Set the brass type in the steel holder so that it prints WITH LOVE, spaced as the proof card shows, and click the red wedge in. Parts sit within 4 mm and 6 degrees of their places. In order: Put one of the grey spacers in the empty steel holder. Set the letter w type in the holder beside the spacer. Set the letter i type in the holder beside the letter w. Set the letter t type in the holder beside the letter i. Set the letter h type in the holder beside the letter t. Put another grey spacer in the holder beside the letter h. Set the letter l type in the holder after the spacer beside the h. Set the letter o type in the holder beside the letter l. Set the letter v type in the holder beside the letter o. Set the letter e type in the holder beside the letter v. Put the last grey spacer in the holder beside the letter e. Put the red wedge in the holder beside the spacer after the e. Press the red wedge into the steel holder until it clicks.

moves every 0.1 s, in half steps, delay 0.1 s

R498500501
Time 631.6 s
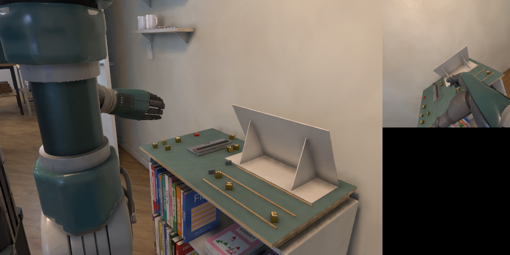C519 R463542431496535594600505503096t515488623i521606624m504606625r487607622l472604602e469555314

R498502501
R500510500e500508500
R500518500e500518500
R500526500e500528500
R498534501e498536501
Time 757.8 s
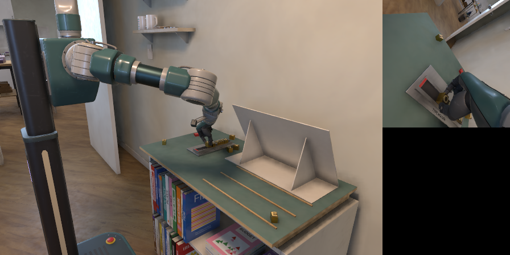C519 R520619539531595511442509581011t515529624i515564625m507545563r490543556l478542551e506534444

R502504502509500506500
R504504501511500508500
R506502501511500508500
R504504499509500506500
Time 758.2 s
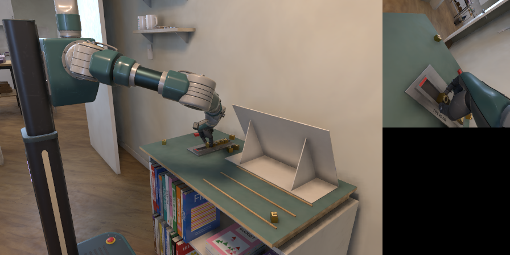C519 R521620540526595517442501581011t515529624i515564625m507545563r490543556l478542551e505538442

R501504496506500503500
R498502498e500502500
hold
hold
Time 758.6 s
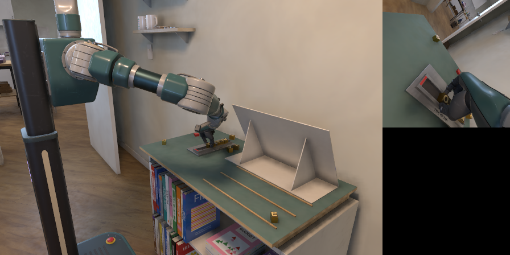C519 R522621540524595521442497581011t515529624i515564625m507545563r490543556l478542551e504541441

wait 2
Rt501505499i501495499
Rt500499500i500499500
Ri500501500
Rt500499500i500502500
Rt500498500i500503500
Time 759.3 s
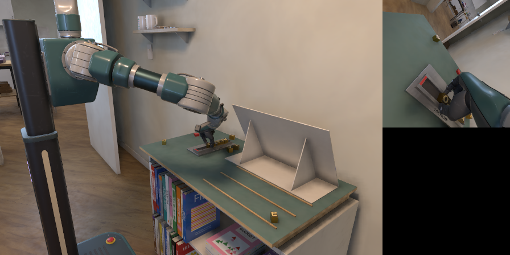C519 R522621540524595521442497581013t515527624i515565625m507545563r490543556l478542551e504540441

Rt500497500i500503500
Rt500494500i500507500m500499504r500498504l500499502
Ri500508500m500498507r500499503l501497503
Ri500505500m500498507r500498507l500498505
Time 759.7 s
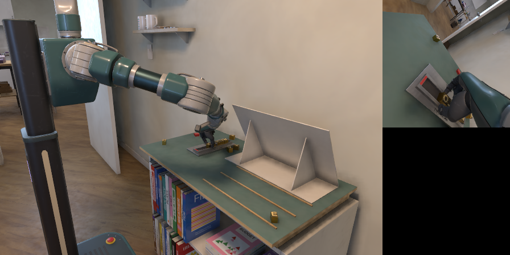C519 R522621540524595521442497581018t515524624i515569625m507544564r490543557l478541552e504540441

Ri500501500m499500506l500499503
Rm499501504r500500504l500500502
Rm500501503r500500502l501500502
R498496502r500500502
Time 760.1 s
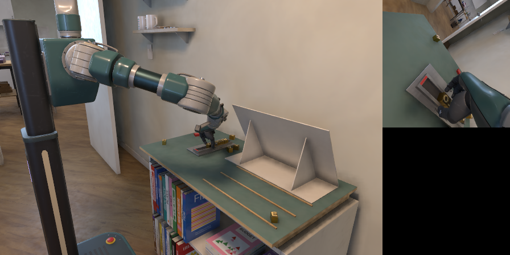C519 R522621540524595521442497581023t515521624i515574625m506543572r490541563l478539556e504540441

hold
R498486500r500500501l500500502
R496470499
R498460500500510502500
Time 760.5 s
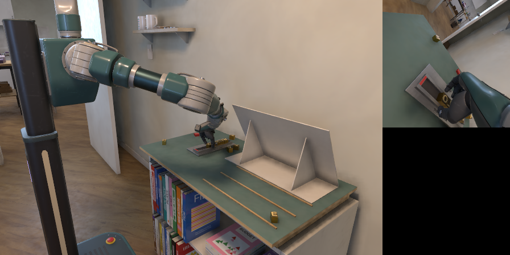C519 R522620540524595521442497581023t515521624i515574625m506543574r490541565l479539558e504540441

R500460502497530504500
R502468502497546507500e511448498
R504476503496552509500e509450504
R504482499496552509500e504472499
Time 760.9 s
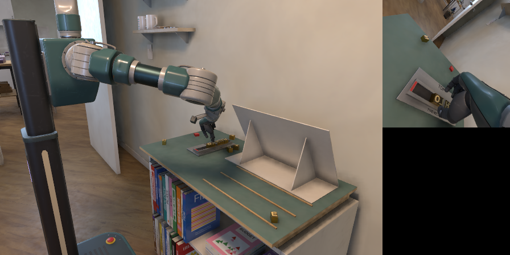C519 R522612540525596515459497591023t515521624i515574625m506543574r490541566l479539560e506532439

R504486499498556512500e498506491
R509488498498560512500e494524487
R513488496500564512500e494528491
R514488499502568513500e494526497
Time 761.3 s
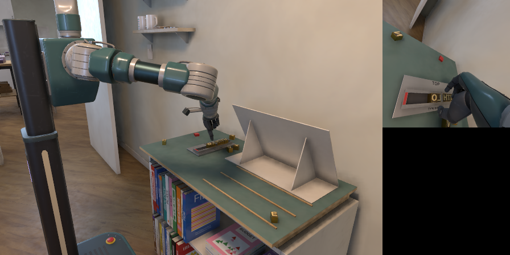C519 R524610539520598503498498600023t515521624i515574625m506543574r490541566l479539560e506530438

R515492497504570513500e495526503
R513494496506568511500e495526505
R513494496506568511500e496524509
R513494496508568510500e497522516
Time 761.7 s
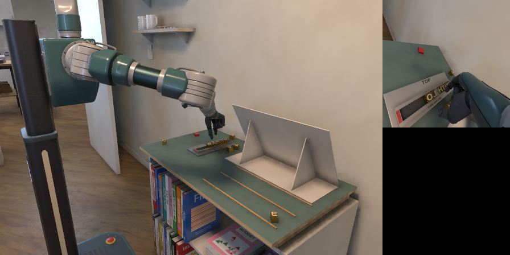C519 R527608538510599497547498588023t515521624i515574625m506543574r490541566l479539560e505536438

R513496494508568510500
R511498494511568508500
R511498494511568506500
R511498494511568506500
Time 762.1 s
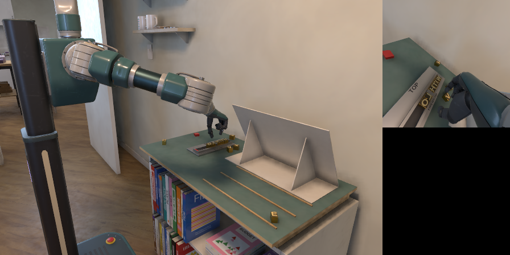C519 R530607537502600501584498554023t515521624i515574625m506543574r490541566l479539560e504541441

R511498494513568505500e497518528
R509498494514566503500e498514530
R509500494512566500500
R509500494512568500500
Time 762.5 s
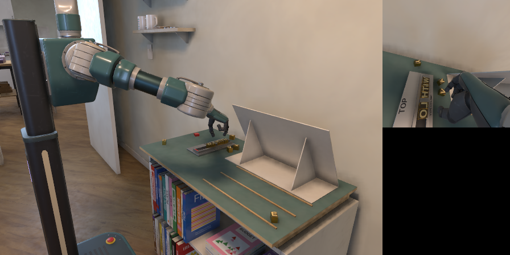C519 R533607536501600510600498507023t515521624i515574625m506543574r490541566l479539560e503545446

R511500494513568498500
R511500494513568496500
R509500496513568494500e490520545
R509502496512566492500e491516551
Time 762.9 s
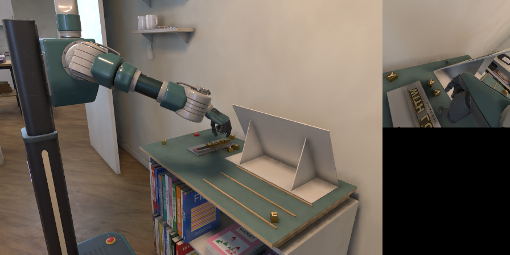C519 R536607534509598517591499458023t515521624i515574625m506543574r490541566l479539560e502551454

R511504496510566492500
R511508498510568492500
R508512499508564489500
R504516501504558489500
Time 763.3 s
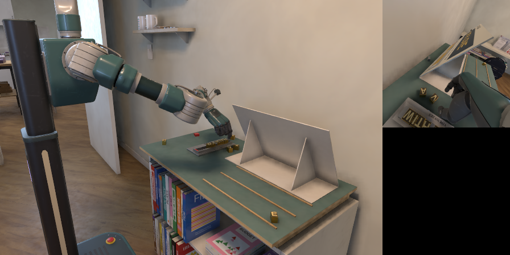C519 R539608534523596517559500419023t515521624i515574625m506543574r490541566l479539560e499555465

R502514502503544493500
R502510502503530494500
R500506500501516496500
hold
